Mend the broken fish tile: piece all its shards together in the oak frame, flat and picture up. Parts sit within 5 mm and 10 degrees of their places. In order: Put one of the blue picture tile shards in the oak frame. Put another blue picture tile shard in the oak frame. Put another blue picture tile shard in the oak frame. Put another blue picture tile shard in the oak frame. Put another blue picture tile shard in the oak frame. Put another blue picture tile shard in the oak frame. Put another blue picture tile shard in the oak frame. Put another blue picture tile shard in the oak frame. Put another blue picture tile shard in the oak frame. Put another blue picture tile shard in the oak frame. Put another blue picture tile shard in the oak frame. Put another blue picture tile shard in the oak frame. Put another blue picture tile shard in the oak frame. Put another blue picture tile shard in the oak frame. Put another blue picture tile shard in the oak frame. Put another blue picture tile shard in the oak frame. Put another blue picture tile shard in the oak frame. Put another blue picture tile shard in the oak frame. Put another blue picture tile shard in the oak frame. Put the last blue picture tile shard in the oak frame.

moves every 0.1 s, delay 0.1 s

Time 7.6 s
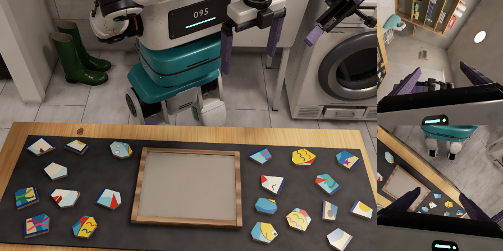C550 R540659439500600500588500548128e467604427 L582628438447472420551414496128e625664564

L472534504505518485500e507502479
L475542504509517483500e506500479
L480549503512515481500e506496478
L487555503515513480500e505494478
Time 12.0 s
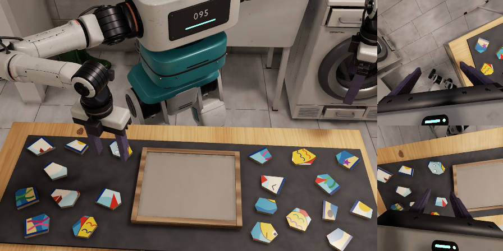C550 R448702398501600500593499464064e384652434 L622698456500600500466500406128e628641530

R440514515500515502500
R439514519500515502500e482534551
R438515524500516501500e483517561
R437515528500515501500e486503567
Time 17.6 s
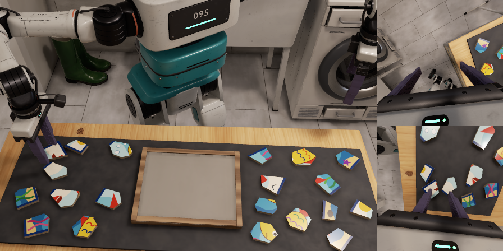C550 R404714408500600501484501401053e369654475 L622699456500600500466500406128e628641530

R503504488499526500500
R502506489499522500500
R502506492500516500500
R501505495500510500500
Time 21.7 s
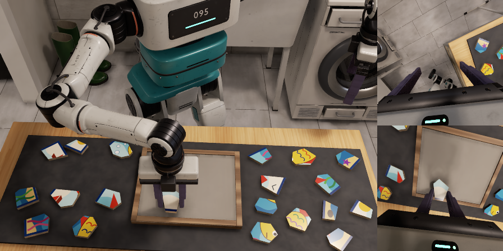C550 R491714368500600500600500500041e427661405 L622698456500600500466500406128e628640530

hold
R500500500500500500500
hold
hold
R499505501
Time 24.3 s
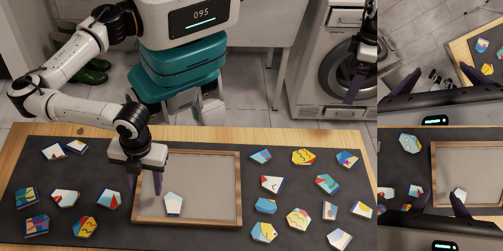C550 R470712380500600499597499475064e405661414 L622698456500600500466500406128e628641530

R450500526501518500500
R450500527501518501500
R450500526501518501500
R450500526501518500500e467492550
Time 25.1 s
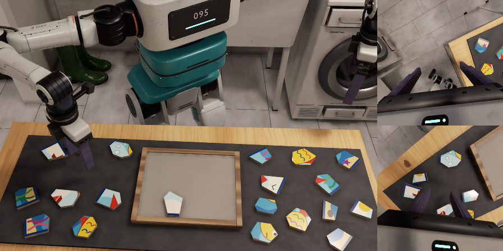C550 R426712404501600499568499427064e372655457 L622698456500600500466500406128e628641530

R456505523501516500500e493496550
R464507519500513500500e497497542
R473508513500510501500e499500529
R482507509501506501500e500499517
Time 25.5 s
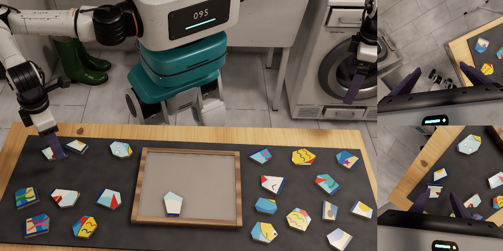C550 R406715414501600499549499413064e369653480 L622698456500600500466500406128e628641530

R490505505501503501500
R496502502500502501500
R499501501
R500500500500500500500
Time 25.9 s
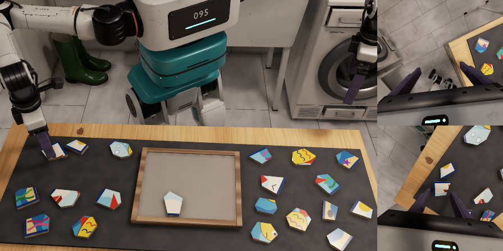C550 R401717417500600500543500410064e369653485 L622698456500600500466500406128e628641530

R500500500
hold
R500502500
R500511499
R500519499
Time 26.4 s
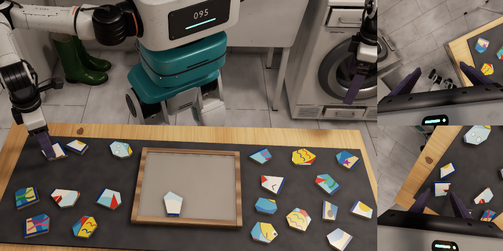C550 R401717417500600500543500410064e369653485 L622698456500600500466500406128e628641530

R500516499
R500508499500499500482
hold
hold
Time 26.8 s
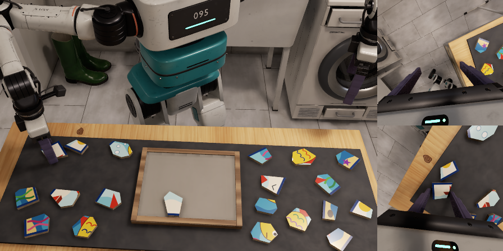C550 R401724417500600500543500410064e369652484 L622698456500600500466500406128e628641530

R500500500
R500499500
R500491500
R501482499500501500490
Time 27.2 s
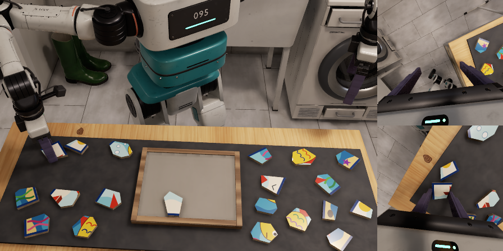C550 R401723417500600500544500410054e369652484 L622698456500600500466500406128e628641530

R507477497500504500500e500502492
R515476493500508500500e499505484
R527481486500514500500
R538488480500520500500
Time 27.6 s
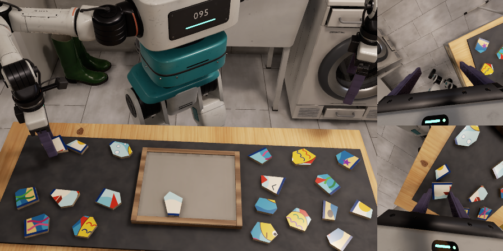C550 R406713414500600500535500406054e369653481 L622698456500600500466500406128e628641530

R546495476500525500500
R551499474500528499500
R552500475500528499500
R553500476499528499500
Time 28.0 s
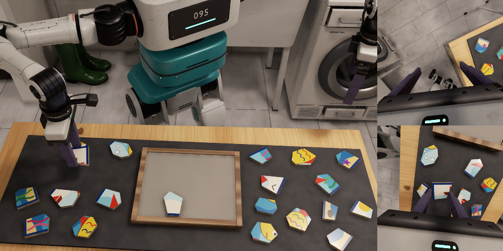C550 R427711403500600501496501400054e372654457 L622698456500600500466500406128e628641530

R553500476499529500500
R554500477500529500500
R554500478500528500500
R554500479499528499500e541507458
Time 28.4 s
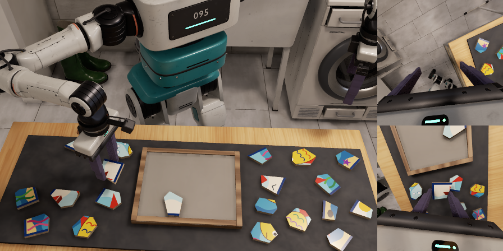C550 R451711392499600501454501411054e386659432 L622698456500600500466500406128e628641530

R555500480498529499500e544504463
R555499481499529500500e548503466
R555500482499528500500
R555500481499528499500
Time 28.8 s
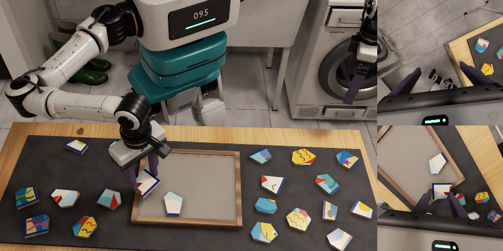C550 R475711383499600501420500439054e406662414 L622699456500600500466500406128e628641530

R555500483499528499500
R556500483499529500500
R557501484499529500500
R555502485499528499500
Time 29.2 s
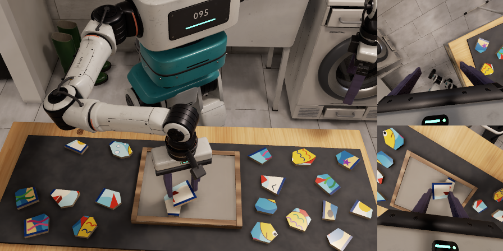C550 R500711376499600501402499479054e430662404 L622698456500600500466500406128e628641530

R549504487498525499500
R542506489498521499500
R531507492499515499500
R520506494499510499500
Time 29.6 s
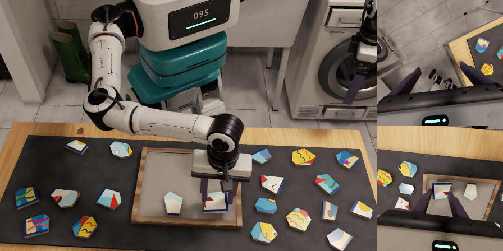C550 R521713371500600501401499515054e453661402 L622698456500600500466500406128e628641530

R510504496499506500500
R504502498
hold
hold
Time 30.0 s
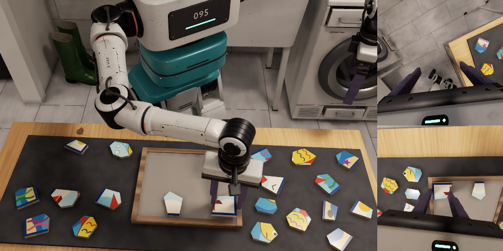C550 R525715369499600500402499522054e460661403 L622698456500600500466500406128e628641530

R500500500
hold
R500501500
R500506500
R500510500
R500509500
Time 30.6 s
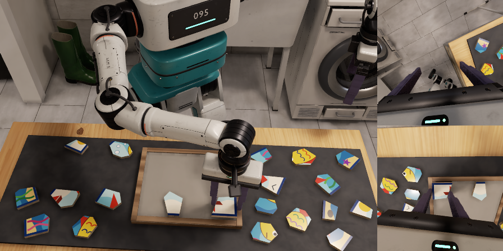C550 R525717369500600500402500522054e460662403 L622698456500600500466500406128e628641530

R500506500
R500503500
R500501500500500499510
R500500500500500499505
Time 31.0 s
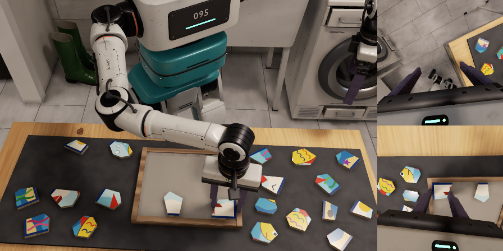C550 R525719369500600500402500522054e460663403 L622698456500600500466500406128e628641530

hold
hold
hold
hold
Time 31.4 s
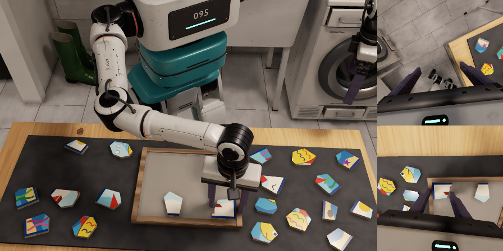C550 R525719369500600500402500522059e459663403 L622698456500600500466500406128e628641530

hold
R500496500
R501490501500500500510
R509487505500501500500
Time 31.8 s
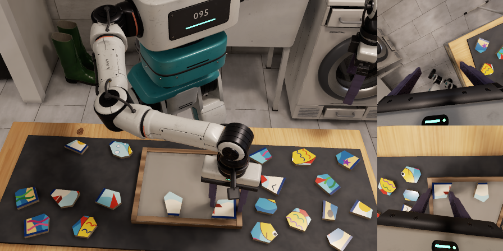C550 R525718369500600500402500522059e459663403 L622698456500600500466500406128e628641530

R519488510
R534492518500502501500
R546497524500503501500
R550502526499503500500
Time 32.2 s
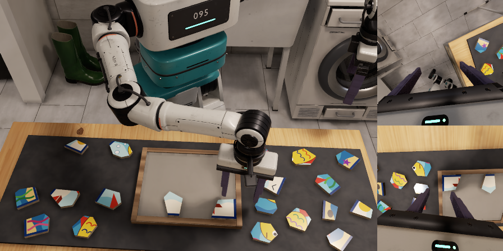C550 R537713375500600501403500525069e467660405 L622698456500600500466500406128e628641530

R546506525499503499500
R535508519500503500500
R524508512500502500500
R513505507
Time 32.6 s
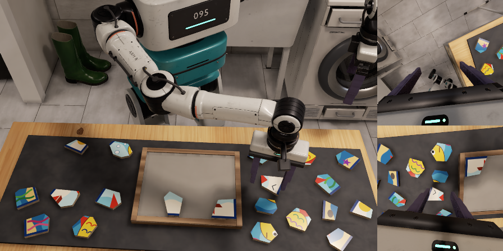C550 R555716385499600500404499529069e485659413 L622698456500600500466500406128e628641530

R505502503
R502501500
hold
R500500500
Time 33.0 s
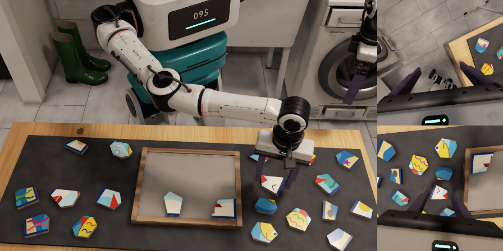C550 R557717386500600500404500529069e489659415 L622698456500600500466500406128e628641530

hold
R500502500
R500510500
R499518500
R499515500
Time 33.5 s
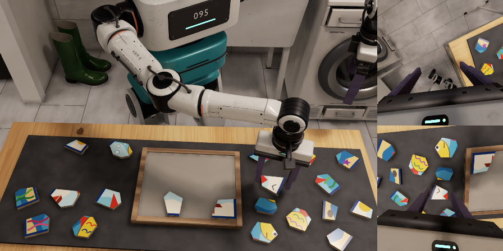C550 R557719386500600500404500529069e489660415 L622698456500600500466500406128e628641530

R500507500500500500481
R501503500
hold
R500500500
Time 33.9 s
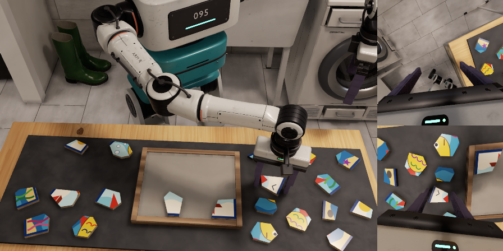C550 R557723386500600500404500529068e488663414 L622698456500600500466500406128e628641530

hold
hold
R500498500
R500490500
R499482500500501500500
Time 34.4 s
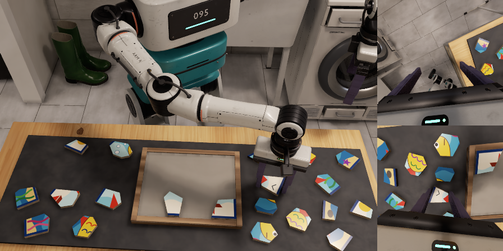C550 R557723386500600500404500529058e488662414 L622698456500600500466500406128e628641530

R493477498500504500500
R486476496500508500500
R475481492501514500500
R464489488501520500500
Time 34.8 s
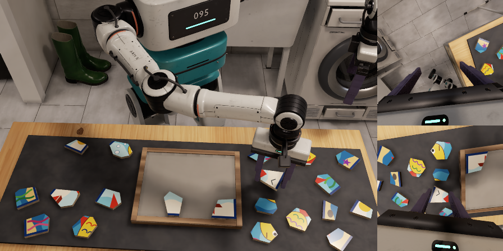C550 R554714385500600500406500535058e485658412 L622698456500600500466500406128e628641530

R456495486501524500500
R452499485500527500500
R451500485501528501500
R451500485501528501500e457500491
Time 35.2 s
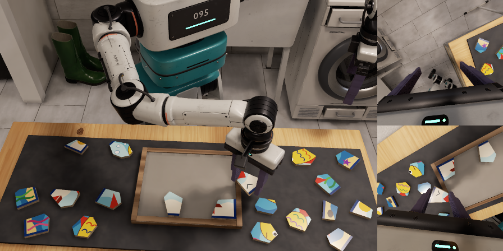C550 R536711379501600499425501566058e466660405 L622698456500600500466500406128e628641530

R451501484501528500500e454496494
R452502484501527500500
R457504486501524501500
R464506489500520501500
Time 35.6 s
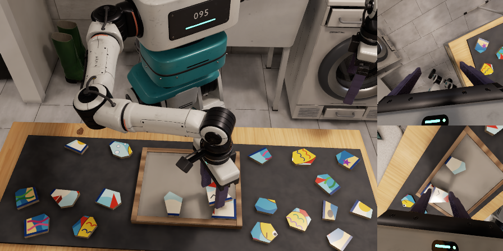C550 R514711372501600500460500592058e446660402 L622698456500600500466500406128e628641530

R474506492500515500500
R482506494500510500500
R490504497500505501500
R496502499500502501500
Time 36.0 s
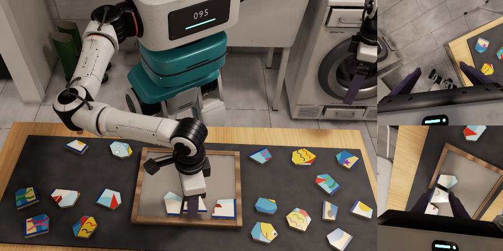C550 R501714368501600500483500599058e436662403 L622698456500600500466500406128e628641530

hold
hold
hold
R500505499
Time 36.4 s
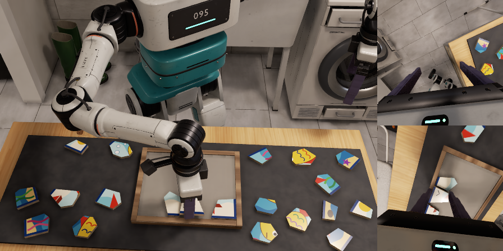C550 R500715368500600500485500599058e435662403 L622698456500600500466500406128e628641530

R500509499
R500508500
R499504501
hold
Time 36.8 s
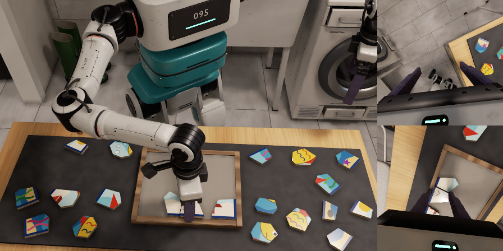C550 R500718368500600500485500599058e435663403 L622698456500600500466500406128e628641530

R499500500500500500510
R500500500500500500504
R500499500
R500495500
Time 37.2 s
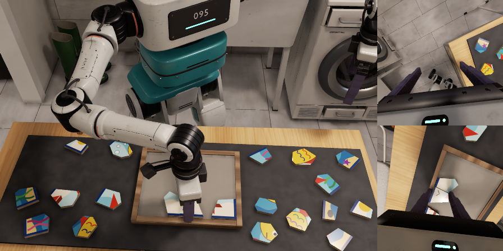C550 R500718368500600500485500599065e435663403 L622698456500600500466500406128e628641530

R499491501500500500516
R493490502500497500500
R484491502500493500500
R469493504500488500500
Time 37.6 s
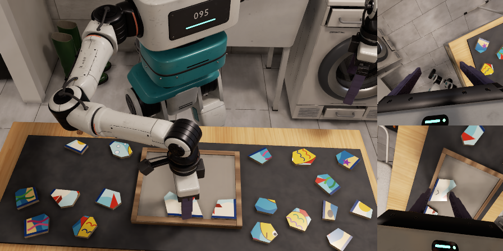C550 R497714369500600500482500598063e433662403 L622699456500600500466500406128e628641530

R456496507500483500500
R448498509501480500500
R443499509501478500500
R441500509501477500500
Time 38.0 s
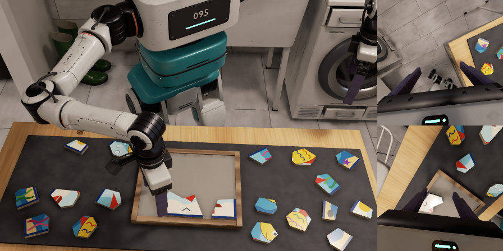C550 R477712372500600500456500590084e417662408 L622698456500600500466500406128e628641530

R441500509500477500500
R441500510500477500500
R441501509501477501500
R442502509501477501500
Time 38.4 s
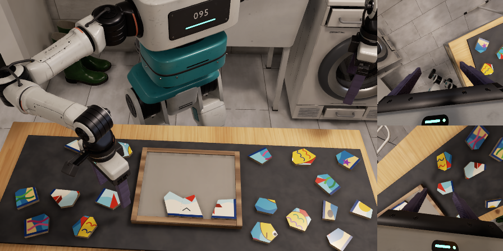C550 R450712377501600499427501569084e395661422 L622698456500600500466500406128e628641530

R443503509501477501500
R448504508500480500500
R456507507500483500500
R468508505500487501500
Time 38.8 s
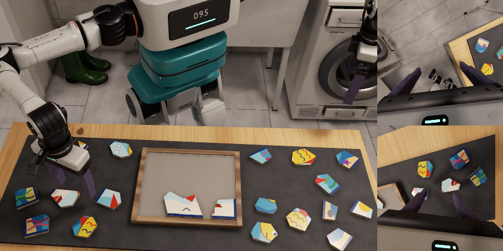C550 R426714381501600500409501542084e381658438 L622698456500600500466500406128e628641530

R479507503500492501500
R488505501500496501500
R495503501500498500500
hold
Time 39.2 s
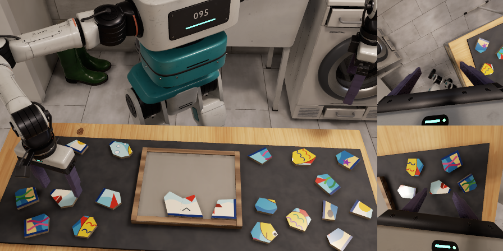C550 R418717382500600500405500531084e377656445 L622698456500600500466500406128e628641530

R500500500
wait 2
R500511500
R500520500
R500516500
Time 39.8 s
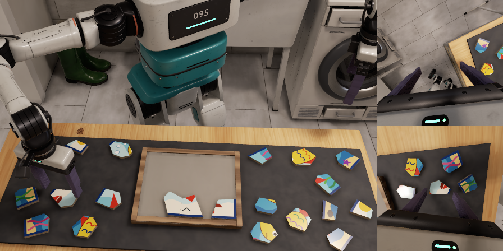C550 R418719382500600500405500531084e377656445 L622698456500600500466500406128e628641530

R500508500500500500482
R500503500
hold
hold
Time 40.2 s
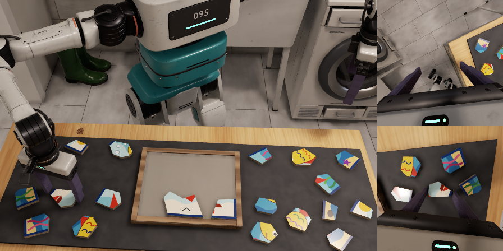C550 R418724382500600500405500531083e377656445 L622698456500600500466500406128e628641530

hold
hold
R500498500
R500491500500500500490
R501482500500499500500
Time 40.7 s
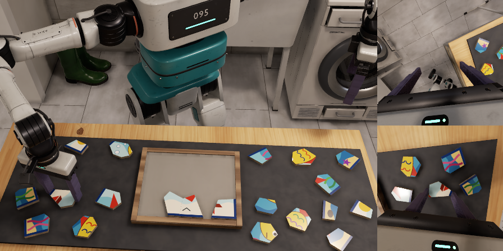C550 R418723382500600500405500530074e377656445 L622698456500600500466500406128e628641530

R507477500500496500500
R515476499500491500500
R526481497500484500500
R536488496500478501500
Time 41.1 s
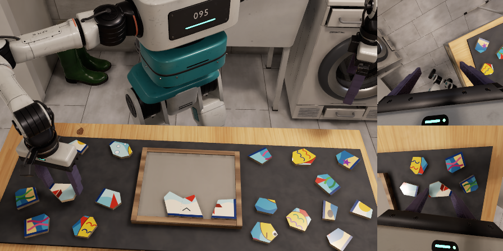C550 R421714382500600500403501524074e378656443 L622698456500600500466500406128e628641530

R545495495500473501500
R550499494500469500500e525506467
R551500495501468499500e527504468
R550500495500469499500e529502470
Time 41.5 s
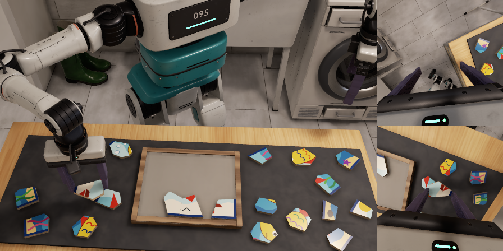C550 R440711379499600500401499483074e387659430 L622698456500600500466500406128e628641530

R550500494499469500500
R550500494500469500500
R550500495500469499500
R551500495500469499500
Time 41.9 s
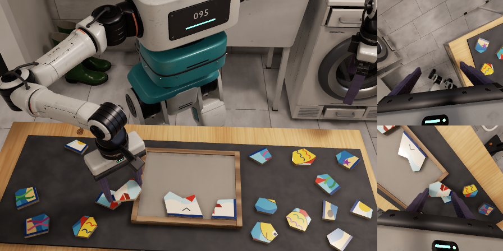C550 R463711377499600501421500438074e402661416 L622698456500600500466500406128e628641530

R551500495499469499500
R550500495499469499500
R550501495500469500500
R549502494500470500500
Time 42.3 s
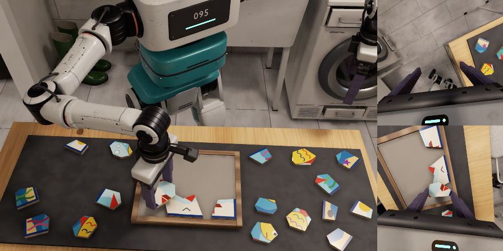C550 R485711374500600500459500409074e420662407 L622698456500600500466500406128e628641530

R544504495499473499500
R537506496499477499500
R527506497499483499500
R518506498499489499500
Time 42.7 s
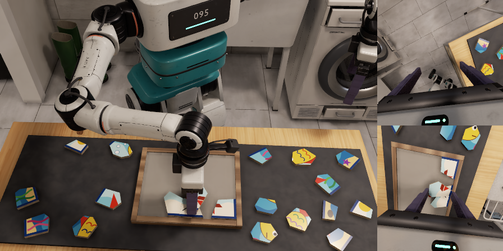C550 R505713372499600501500501400074e439661403 L622698456500600500466500406128e628641530

R510504499500494500500
R504502499500497500500
hold
hold
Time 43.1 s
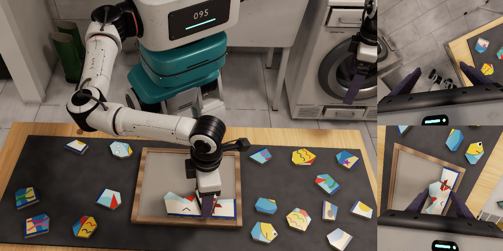C550 R511715371500600500512500401074e444662402 L622698456500600500466500406128e628641530

R500502501500502500500
R500504502500503500500
R500506501500502500500
R500506500
